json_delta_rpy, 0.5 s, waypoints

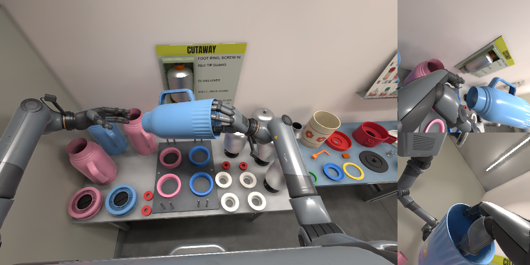R 504 -60 432, 22 96 -19, -14 22 97, 90, tips 19 0 126, 29 106 123, 6 107 124, -18 104 122. L 551 266 409, -25 -96 -16, -88 16 44, 96, tips 17 13 122, 29 -106 123, 6 -108 125, -18 -107 121. Base. Camera 125 -4 869, 61 -3 -79, -5 -100 0

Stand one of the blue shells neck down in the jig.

{"right": {"position": {"x": 17.6, "y": 4.3, "z": -21.3}, "rotation": {"roll": -17.7, "pitch": 8.6, "yaw": -7.5}, "grip": 1.00, "thumb": {"thumb_x": 8.0, "thumb_y": -39.1, "thumb_z": -17.0}, "index": {"index_x": -0.1, "index_y": 0.3, "index_z": 0.3}, "middle": {"middle_x": 0.0, "middle_y": 11.2, "middle_z": -3.7}, "ring": {"ring_x": -3.5, "ring_y": 34.2, "ring_z": -18.7}}, "left": {"position": {"x": -3.1, "y": 52.4, "z": -23.3}, "rotation": {"roll": 18.2, "pitch": -7.9, "yaw": -6.6}, "thumb": {"thumb_x": 0.2, "thumb_y": -0.6, "thumb_z": 0.1}, "index": {"index_x": 0.3, "index_y": 0.5, "index_z": 0.2}, "middle": {"middle_x": 0.0, "middle_y": 0.1, "middle_z": 0.0}, "ring": {"ring_x": 0.1, "ring_y": 0.2, "ring_z": 0.0}}}
